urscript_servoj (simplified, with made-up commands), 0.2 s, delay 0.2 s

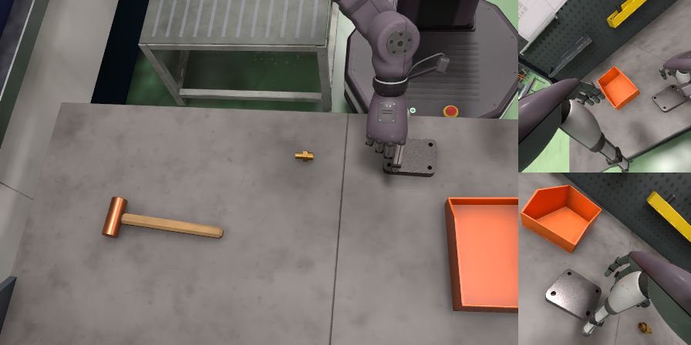R joints 32 43 32 126 -134 37 110, 599 -146 75, -1 4 -100, 100 -1 -1, 67, tips 15 -15 140, 15 98 141, 6 35 80, -9 32 70, -22 32 63. L joints -27 10 -1 134 -78 31 87, 525 72 274, 0 0 -100, -100 0 0, 114, tips 15 24 137, 21 -109 141, 4 -109 140, -13 -110 136, -28 -111 118. Torso joints 510. Camera 1043 -202 1068, -34 -21 -92, -13 98 -17
right: servoj([0.5571, 0.7458, 0.5621, 2.1994, -2.3400, 0.6510, 1.9129])
right: rq_move(106)
right: set_thumb([0.015, -0.015, 0.140])
right: set_index([0.015, 0.098, 0.141])
right: set_middle([0.006, 0.035, 0.080])
right: set_ring([-0.009, 0.032, 0.070])
right: set_little([-0.022, 0.032, 0.063])
left: servoj([-0.4727, 0.1680, -0.0230, 2.3368, -1.3608, 0.5433, 1.5179])
left: rq_move(0)
left: set_thumb([0.015, 0.024, 0.137])
left: set_index([0.021, -0.109, 0.141])
left: set_middle([0.004, -0.109, 0.140])
left: set_ring([-0.013, -0.110, 0.136])
left: set_little([-0.028, -0.111, 0.118])
set_torso([0.510])

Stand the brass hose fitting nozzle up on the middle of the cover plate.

right: servoj([0.8753, 0.7141, 0.6029, 2.0851, -2.3603, 0.1669, 1.8584])
right: rq_move(145)
right: set_thumb([0.015, -0.004, 0.140])
right: set_index([0.015, 0.080, 0.141])
right: set_little([-0.022, 0.031, 0.063])
